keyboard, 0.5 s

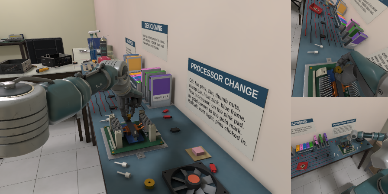R -72 362 698, 1 100 1, 33 -1 94, 18, tips 13 31 124, 24 62 125, 6 64 125, -10 43 56, -22 41 51. Base. Camera 429, 0 38 92, 100 1 0

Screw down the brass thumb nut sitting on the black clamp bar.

> e4 x15 thumb 2 -2 1 index 0 2 1
